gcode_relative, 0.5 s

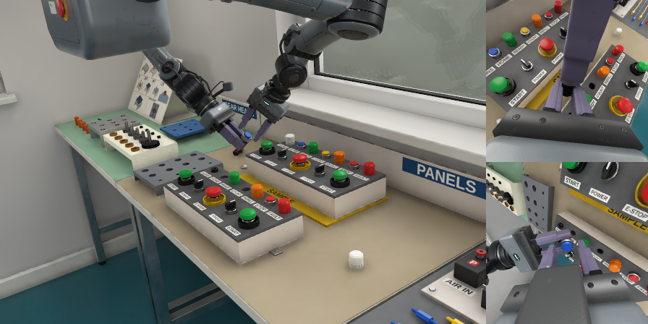R 340 23 196, -30 53 -79, 39 -69 -61, 43. L 323 50 158, 36 -61 -71, -86 -50 0, 20. Base. Camera -312 -1019 601, 47 80 -37, 84 -54 -10

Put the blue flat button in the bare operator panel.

T1 G91 G1 X-4.9 Y8.8 Z-12.0 A0.0 B0.0 C0.0 S3.0
T2 G91 G1 X0.0 Y0.0 Z0.0 A0.0 B0.0 C0.0 S0.4
